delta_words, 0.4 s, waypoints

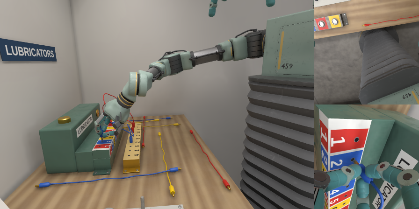R -217 252 645, -63 76 17, -72 -65 22, 11, tips 0 -17 147, 11 0 143, -12 0 144. L 195 -134 489, 0 100 0, -41 0 91, 142, tips 0 82 147, 71 -41 147, -71 -41 147. Base. Camera 384, -1 23 97, 100 3 0

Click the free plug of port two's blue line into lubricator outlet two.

R left 2 down 10 away 2 tipaway 0 close 11t500501500i482497490m519497490 L right 0 tipaway 0 B500500500
